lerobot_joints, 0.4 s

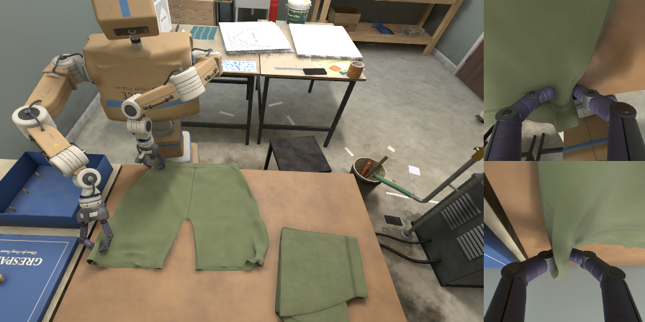R joints 88 12 -98 60 -45 -31 41, 667 -151 836, 71 3 -71, 2 100 5, 0, tips 0 -8 144, 0 8 143. L joints 110 -14 -111 93 -64 15 -91, 317 -3 816, 1 0 -100, -31 -95 -1, 21, tips 0 18 146, 0 -19 145. Torso joints 414. Base. Camera 1023 231 1630, -64 13 -75, 16 99 4
{"right_j1.pos": 88.1, "right_j2.pos": 12.1, "right_j3.pos": -98.4, "right_j4.pos": 60.5, "right_j5.pos": -45.0, "right_j6.pos": -30.7, "right_j7.pos": 41.3, "right_grip.pos": 0, "right_thumb_x.pos": 0.0, "right_thumb_y.pos": -8.0, "right_thumb_z.pos": 144.0, "right_index_x.pos": 0.0, "right_index_y.pos": 8.2, "right_index_z.pos": 143.0, "left_j1.pos": 109.7, "left_j2.pos": -13.5, "left_j3.pos": -111.2, "left_j4.pos": 93.2, "left_j5.pos": -64.3, "left_j6.pos": 14.6, "left_j7.pos": -91.1, "left_grip.pos": 17, "left_thumb_x.pos": 0.0, "left_thumb_y.pos": 18.5, "left_thumb_z.pos": 145.7, "left_index_x.pos": 0.0, "left_index_y.pos": -19.0, "left_index_z.pos": 145.4, "t1.pos": 414.0, "forward.pos": 0.0, "left.pos": 0.0, "turn_left.pos": 0.0}

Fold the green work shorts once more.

{"right_j1.pos": 88.1, "right_j2.pos": 12.1, "right_j3.pos": -98.4, "right_j4.pos": 60.5, "right_j5.pos": -45.0, "right_j6.pos": -30.7, "right_j7.pos": 41.3, "right_grip.pos": 0, "right_thumb_x.pos": 0.0, "right_thumb_y.pos": 13.8, "right_thumb_z.pos": 131.7, "right_index_x.pos": 0.0, "right_index_y.pos": -21.8, "right_index_z.pos": 124.9, "left_j1.pos": 109.4, "left_j2.pos": -13.4, "left_j3.pos": -111.3, "left_j4.pos": 93.2, "left_j5.pos": -64.0, "left_j6.pos": 14.4, "left_j7.pos": -91.2, "left_grip.pos": 0, "left_thumb_x.pos": 0.0, "left_thumb_y.pos": -6.3, "left_thumb_z.pos": 134.3, "left_index_x.pos": 0.0, "left_index_y.pos": 14.9, "left_index_z.pos": 128.5, "t1.pos": 413.9, "forward.pos": -0.1, "left.pos": -0.2, "turn_left.pos": 0.0}
